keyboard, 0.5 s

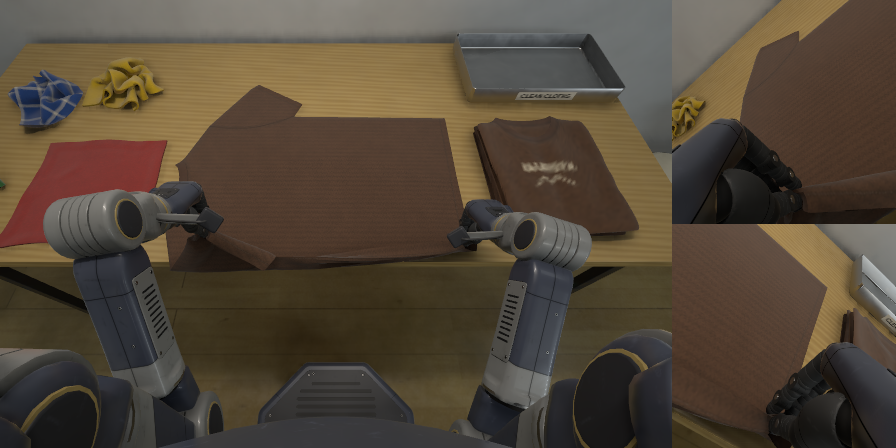R 261 590 304, 0 100 0, 0 0 100, 0, tips 14 41 125, 22 52 126, 4 52 126, -13 47 121, -28 49 109. L -236 511 285, 0 100 -1, 0 -1 -100, 0, tips 15 -40 125, 22 -53 126, 2 -48 125, -12 -47 122, -28 -49 109. Base. Head 0 60. Camera 1449, 0 87 50, 100 0 0

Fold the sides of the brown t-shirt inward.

R> d1 r1 w18 L> r7 w59
